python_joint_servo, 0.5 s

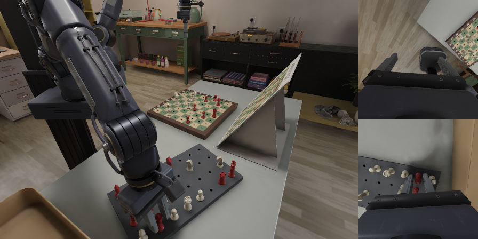R joints 44 45 -11 67 -3 43 -13, 433 -647 53, 14 -10 -98, -60 -80 0, 27. L joints 1 24 -3 79 -19 76 0, 504 308 289, 0 0 -100, 0 -100 0, 110. Torso joints 507. Base. Camera 492 -877 468, -3 84 -55, 100 2 -2
right.servo_j([0.765, 0.791, -0.196, 1.172, -0.048, 0.742, -0.231])
right.gripper.move(0.027)
left.servo_j([0.025, 0.423, -0.053, 1.373, -0.337, 1.333, 0.006])
left.gripper.move(0.110)
torso.move(0.507)
base.move(0.000, 0.000, 0.000)

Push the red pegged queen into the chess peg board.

right.servo_j([0.763, 0.784, -0.197, 1.171, -0.049, 0.751, -0.230])
right.gripper.move(0.000)
